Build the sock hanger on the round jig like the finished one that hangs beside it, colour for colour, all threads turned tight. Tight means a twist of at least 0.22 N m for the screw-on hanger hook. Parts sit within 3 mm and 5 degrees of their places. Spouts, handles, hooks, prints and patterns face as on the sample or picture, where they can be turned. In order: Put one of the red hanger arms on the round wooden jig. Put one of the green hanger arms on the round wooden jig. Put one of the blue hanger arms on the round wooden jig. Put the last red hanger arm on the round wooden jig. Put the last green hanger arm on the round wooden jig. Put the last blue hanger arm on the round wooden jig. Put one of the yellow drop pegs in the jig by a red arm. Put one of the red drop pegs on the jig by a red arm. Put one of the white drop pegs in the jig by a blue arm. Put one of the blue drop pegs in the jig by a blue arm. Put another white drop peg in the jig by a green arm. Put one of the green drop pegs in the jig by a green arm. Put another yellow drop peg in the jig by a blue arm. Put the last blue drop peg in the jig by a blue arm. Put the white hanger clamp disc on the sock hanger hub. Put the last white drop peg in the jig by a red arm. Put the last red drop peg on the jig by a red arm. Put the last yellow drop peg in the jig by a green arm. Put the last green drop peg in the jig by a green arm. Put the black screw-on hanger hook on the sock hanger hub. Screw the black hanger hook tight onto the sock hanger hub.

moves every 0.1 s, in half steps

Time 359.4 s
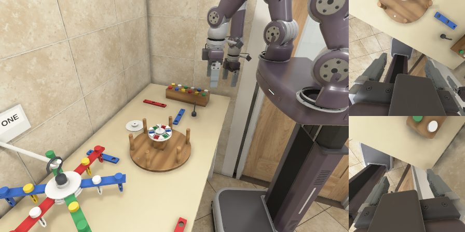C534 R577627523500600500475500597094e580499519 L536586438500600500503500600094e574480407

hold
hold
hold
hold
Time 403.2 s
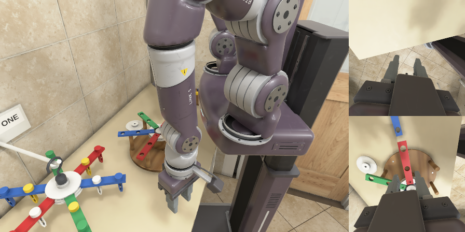C534 R493622451500600500592500461038e496495450 L502622329500600500572500570038e503495329

B499499500
B492495500
B479488500
B466480501
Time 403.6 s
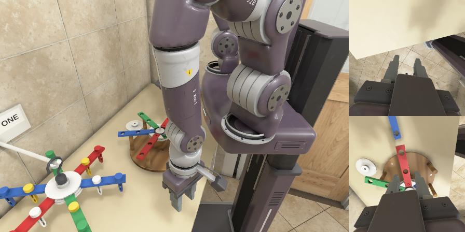C534 R498622453501600501592500461038e500495453 L507623331501600501571499570038e507495331

B458475501
B456473500
B460476500
B470482500
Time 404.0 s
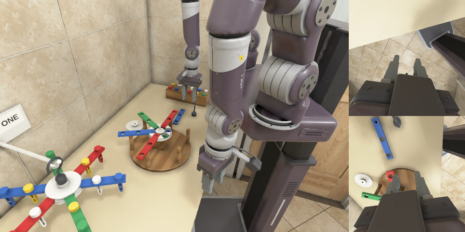C534 R518622465499600500592500461038e518495463 L527622343500600500571500570038e525495341

B485491500
hold
hold
hold
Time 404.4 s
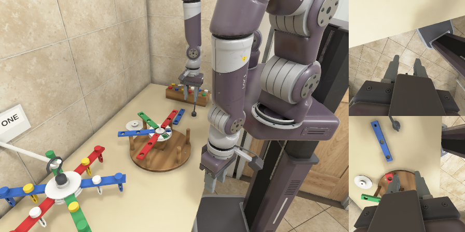C534 R518622465500600500592500461038e521495465 L527622343500600500571500570038e528495344

hold
hold
hold
hold
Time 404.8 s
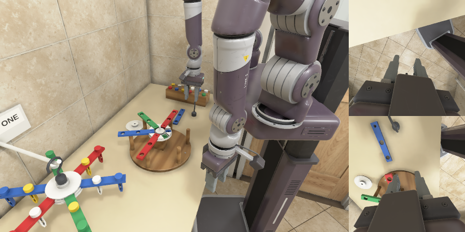C534 R519622466500600500592500461038e521495465 L528622344500600500571500570038e528495344

hold
hold
R494500524500506500503
R490502554500512500500
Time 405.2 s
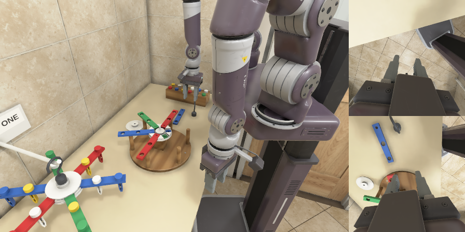C534 R518622469500600500591500459041e521495467 L528622343500600500571500570038e528495344

R482504587500522500500e491506579 Le502500501
R474508612500530500500e493510596
R471510627500540500500e509514597
R473510630500546500500e518520588
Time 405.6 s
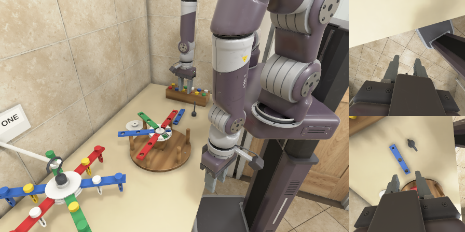C534 R512624493501600499579499438041e522497485 L528622344500600500571500570038e529495344

R480508631502550501500
R487506635502552501500
R493506636502556501500
R497508636503558499500
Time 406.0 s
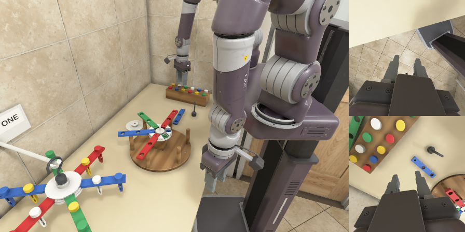C534 R509626521500600498549499413041e526502502 L528622344500600500571500570038e529495344

R505508635503558499500
R513508635503558499500
R522512633504556500500
R526520628504554500500
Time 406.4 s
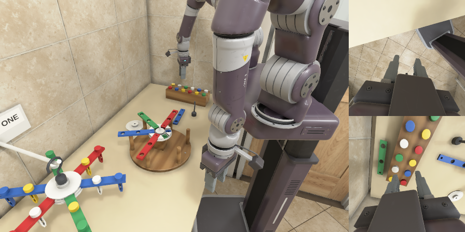C534 R512628550500600499510499400041e532511517 L528622344500600500571500570038e529495344

R527540618503550499500
R524562602503546499500
R519586577503540499500
R513600554503534499500
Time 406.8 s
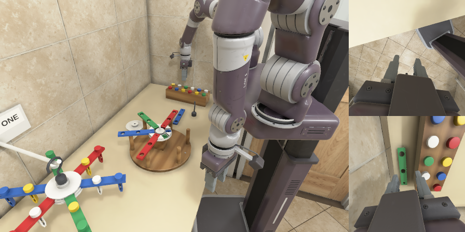C534 R516643569500600498478499402041e535529529 L528622344500600500571500570038e529495344

R508588529504524500500
R503564511504516502500
R503532499
R502510496
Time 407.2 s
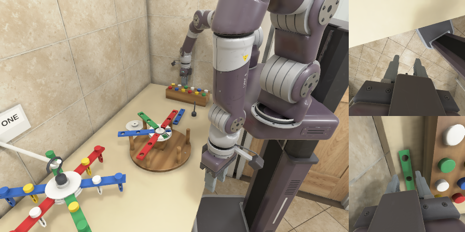C534 R517655572500600499468499405041e536544532 L528622344500600500571500570038e529495344

hold
hold
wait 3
R499496497
hold
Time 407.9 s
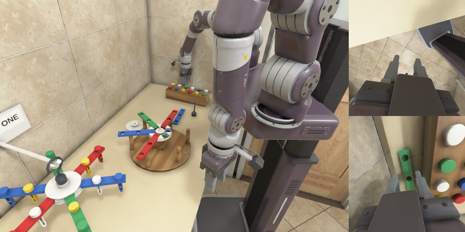C534 R517655572500600500468500405041e536544532 L528622344500600500571500570038e529495344

hold
hold
R505520496500502500500
R507542495
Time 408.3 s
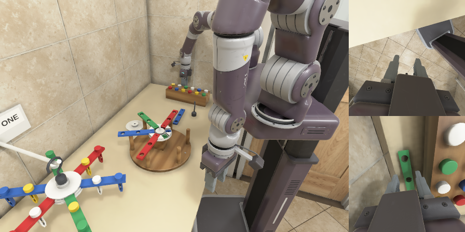C534 R517658571500600500468500405041e536545532 L528622344500600500571500570038e529495344

R505548494
R502538496
R501522498
hold
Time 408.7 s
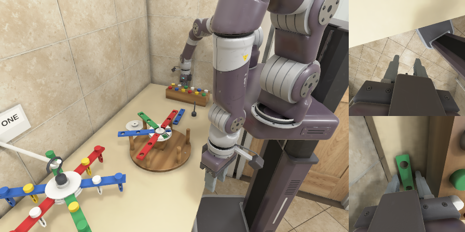C534 R517665571500600499468500405041e536553532 L528622344500600500571500570038e529495344

hold
hold
R501496498500500500460
hold
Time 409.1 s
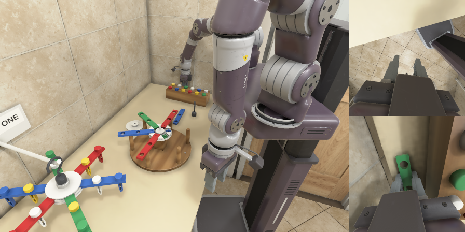C534 R517665571500600500468500405025e536553532 L528622344500600500571500570038e529495344

hold
hold
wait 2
R503476499
R502448496
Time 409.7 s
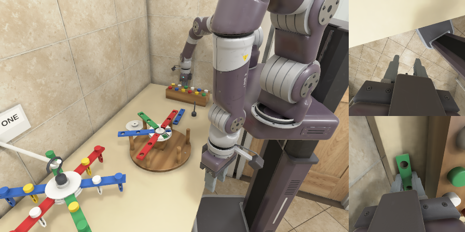C534 R517662571500600500468500405025e536551532 L528622344500600500571500570038e529495344

R502410492
R500382487
R499372470500492500500
R496376451500478500500
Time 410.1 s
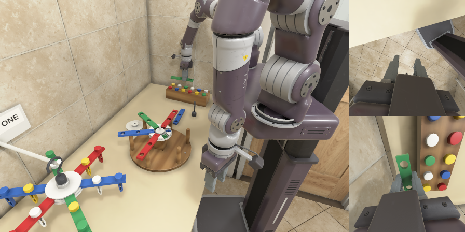C534 R517642568499600501470501405025e536529529 L528622344500600500571500570038e529495344

R494394429498452499500
R492414415496428498500
R491440399498410499500
R492458390498400499500
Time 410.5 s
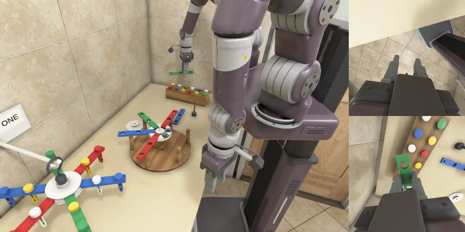C534 R515623549500600501526501403025e536508517 L528622344500600500571500570038e529495344

R492478390498396499500
R492490394498394499500
R491500399497392501500
R491504403496392500500
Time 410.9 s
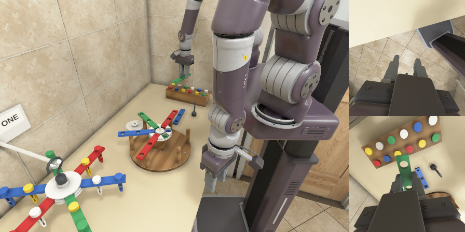C534 R513621527500600501586501450025e532500506 L528622344500600500571500570038e529495344

R494504407498392499500
R493504409498392499500
R494504411497392501500
R493504413497394501500
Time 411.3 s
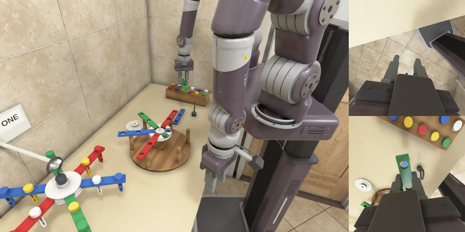C534 R511622508500600500597500526025e528498496 L528622344500600500571500570038e529495344

R492504415499394502500e470494458 Le502500501
R494506416498392499500
R494506416498392499500
R494504416498392499500
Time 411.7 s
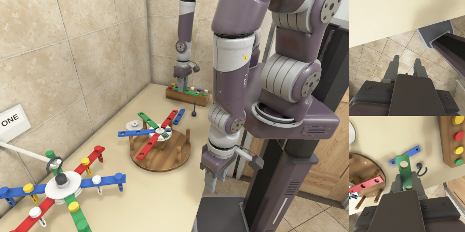C534 R509624490500600500551500586025e522498486 L528622344500600500571500570038e529495344

R494504416499392502500
R494504416497394501500e488504435 Le495500497
R494504416498394499500e492506433
R495506414498392499500e490506432
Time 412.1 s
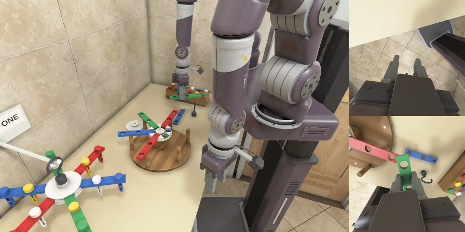C534 R507625473500600500475500597025e519498472 L528622344500600500571500570038e529495344

R494506411497392501500e491508430 Le495500497
R492506410497392501500e492508428
R491506408497392501500e493508427
R493506404498394499500e501510424 Le500500500
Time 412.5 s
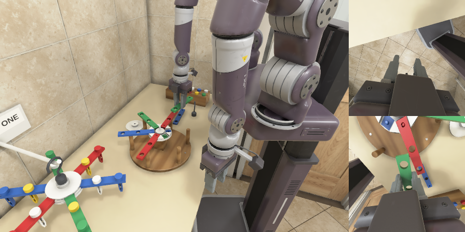C534 R505626456500600500419500559025e517500457 L528622344500600500571500570038e529495344

R494506398498394499500
R491506392498392499500
R488506384497392501500
R488508375497398501500
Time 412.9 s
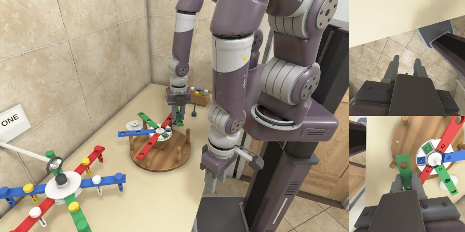C534 R503627433500600501401501484025e519502440 L528622344500600500571500570038e528495344

R490510371497414501500
R490512376498434499500
R493520404498462499500
R495524439
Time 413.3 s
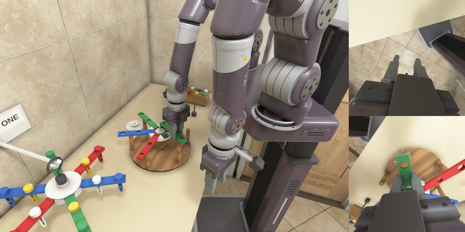C534 R501631407500600502420501440025e521508424 L528622343500600500571500570038e528495344

R499516470
hold
R502500501
hold
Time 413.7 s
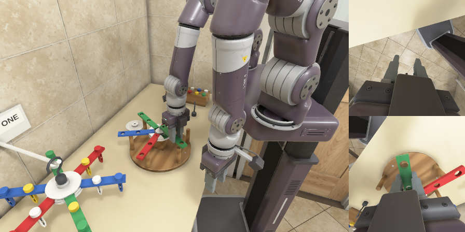C534 R500633405500600501420501440025e521511421 L528622344500600500571500570038e528495344

hold
hold
R503498504
hold
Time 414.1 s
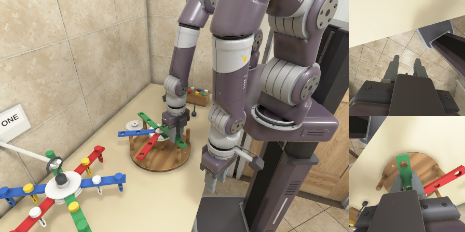C534 R500633405500600501420501440025e521511421 L528622343500600500571500570038e528495344

hold
hold
R507512490
R513526480
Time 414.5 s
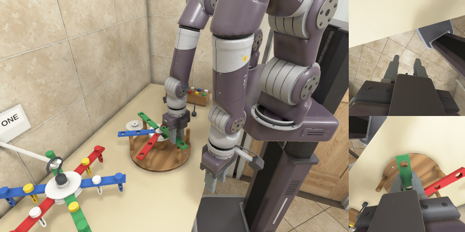C534 R501635403501600501420501440025e521512420 L528622343500600500571500570038e528495344

R511528483
R505522494
R502518501
R501514503
